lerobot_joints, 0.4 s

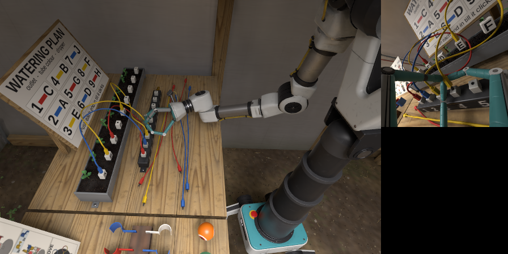R joints -4 5 19 69 -69 37 -134, 612 -313 73, 95 26 -17, -7 -34 -94, 9, tips 0 -10 166, 12 8 168, -8 2 165. Torso joints 528. Base. Camera 473 331 786, -8 -65 -76, -99 11 1
{"j1.pos": -3.8, "j2.pos": 4.9, "j3.pos": 18.6, "j4.pos": 69.0, "j5.pos": -68.6, "j6.pos": 36.9, "j7.pos": -133.9, "grip.pos": 5, "thumb_x.pos": 0.0, "thumb_y.pos": -10.2, "thumb_z.pos": 165.7, "index_x.pos": 12.2, "index_y.pos": 7.7, "index_z.pos": 168.1, "middle_x.pos": -7.5, "middle_y.pos": 2.1, "middle_z.pos": 165.1, "t1.pos": 527.9, "forward.pos": 0.0, "left.pos": 0.0, "turn_left.pos": 0.0}

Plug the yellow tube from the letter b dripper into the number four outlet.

{"j1.pos": -5.4, "j2.pos": 8.0, "j3.pos": 15.6, "j4.pos": 71.6, "j5.pos": -73.2, "j6.pos": 33.0, "j7.pos": -128.4, "grip.pos": 0, "thumb_x.pos": 0.0, "thumb_y.pos": -7.9, "thumb_z.pos": 164.5, "index_x.pos": 6.2, "index_y.pos": 2.8, "index_z.pos": 164.1, "middle_x.pos": -4.6, "middle_y.pos": 3.3, "middle_z.pos": 164.3, "t1.pos": 527.8, "forward.pos": 0.0, "left.pos": 0.0, "turn_left.pos": 0.0}
